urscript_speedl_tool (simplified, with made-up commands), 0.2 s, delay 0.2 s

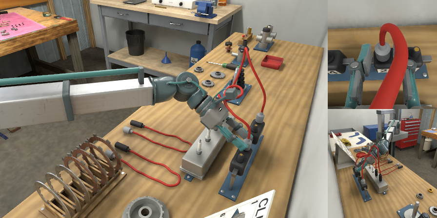R 229 464 501, 73 49 -47, -54 0 -84, 33. Base. Camera 1438, 0 58 82, 100 0 0

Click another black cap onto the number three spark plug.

speedl(in_tool([-0.021, 0.003, -0.166, 0.00, 0.00, 0.00]), a=5)
rq_move(167)
set_base([0.000, 0.000, 0.00])
